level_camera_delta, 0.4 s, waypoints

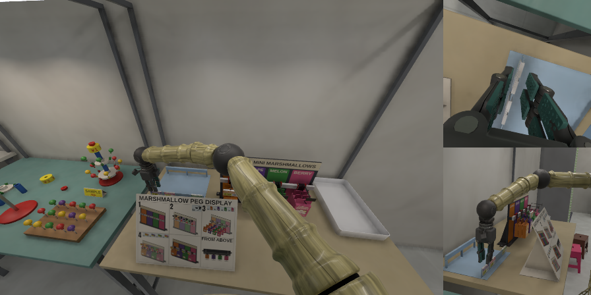R -399 675 606, 0 100 -1, 11 1 99, 24. Base. Camera 763, 0 55 84, 100 0 0

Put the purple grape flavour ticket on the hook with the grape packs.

R500505500501500500500 B500500500
